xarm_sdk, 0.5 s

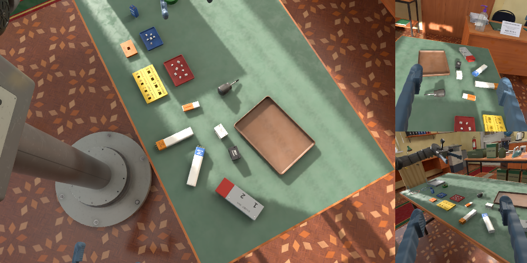R 373 -247 323, 20 97 -14, 98 -20 1, 124. L 467 441 301, 48 -82 -31, -86 -51 1, 124. Camera 566 -124 1055, -4 25 -97, 99 11 -1
right.set_servo_cartesian([372.7, -246.7, 322.5, 174.2, -81.8, 84.5])
right.set_gripper_position(850)
left.set_servo_cartesian([467.1, 441.4, 301.2, 177.7, -72.1, -57.5])
left.set_gripper_position(850)

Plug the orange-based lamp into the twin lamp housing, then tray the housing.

right.set_servo_cartesian([389.9, -187.6, 282.6, 196.0, -72.0, 57.2])
right.set_gripper_position(517)
left.set_servo_cartesian([467.1, 441.3, 301.3, 177.8, -72.1, -57.5])
